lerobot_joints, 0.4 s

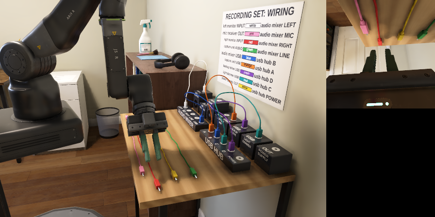R joints 43 56 122 -116 44 -2, 291 -371 821, -20 -68 -71, 96 -28 0, 20. Torso joints 478. Base. Camera 19 -835 1153, 52 79 -34, 84 -55 0
{"j1.pos": 43.1, "j2.pos": 56.2, "j3.pos": 122.2, "j4.pos": -115.6, "j5.pos": 44.5, "j6.pos": -1.8, "grip.pos": 18, "t1.pos": 478.0, "forward.pos": 0.0, "left.pos": 0.0, "turn_left.pos": 0.0}

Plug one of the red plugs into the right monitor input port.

{"j1.pos": 45.1, "j2.pos": 57.9, "j3.pos": 121.0, "j4.pos": -118.0, "j5.pos": 44.6, "j6.pos": -1.0, "grip.pos": 18, "t1.pos": 478.0, "forward.pos": -0.1, "left.pos": 0.1, "turn_left.pos": 0.0}
